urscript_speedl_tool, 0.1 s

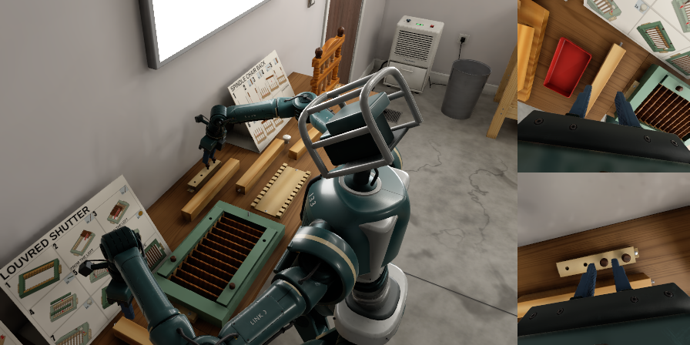R -166 998 1323, -24 96 12, 46 0 89, 28. L -269 889 604, -1 100 0, 20 0 98, 43. Base. Camera 1075, 2 63 78, 100 -3 0

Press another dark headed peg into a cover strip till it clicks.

speedl(in_tool([-0.015, 0.000, 0.051, 0.00, 0.00, 0.00]), a=5) # right
rq_move(189) # right
speedl(in_tool([0.000, 0.000, 0.000, 0.00, 0.00, 0.00]), a=5) # left
rq_move(156) # left
set_base([0.000, 0.000, 0.00])
